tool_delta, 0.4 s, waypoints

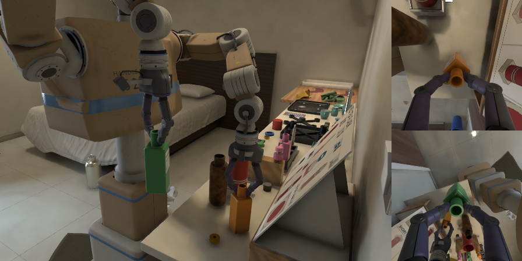R -85 210 560, 0 100 0, -62 0 79, 19, tips 0 -19 145, 0 17 145. L 138 408 660, 0 100 0, 89 0 -45, 19, tips 0 18 145, 0 -18 146. Base. Camera 544, 0 33 94, 100 -1 0

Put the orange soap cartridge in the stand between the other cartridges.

R500500499500500501486t500520491i500472486 L501500490500500501485t500479491i500530485 B500500500
